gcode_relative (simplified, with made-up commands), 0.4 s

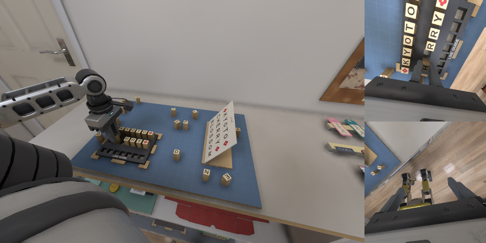R 290 -170 264, 0 0 -100, 0 -100 0, 110. L 247 468 56, 0 0 -100, -91 -42 0, 17. Base. Head 37 40. Camera 108 51 432, 61 46 -65, 60 -80 0

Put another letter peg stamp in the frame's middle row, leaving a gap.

T2 G91 G1 X-0.2 Y-0.2 Z-9.1 A0.0 B0.0 C0.0 S0.0
